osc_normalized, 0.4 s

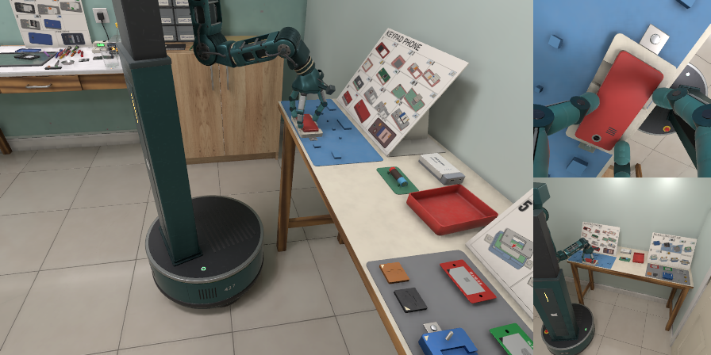R 305 -249 37, 1 0 -100, -94 33 -1, 66, tips 0 -35 154, 38 22 156, -38 22 156. Base. Camera -272 -1011 482, 40 70 -59, 87 -49 2

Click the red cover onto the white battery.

[-0.001, 0.000, 0.002, 0.000, 0.000, 0.000, -0.05, 0.000, -0.051, 0.000, 0.001, -0.003, -0.006, -0.001, -0.003, -0.006, 0.000, 0.000, 0.000]
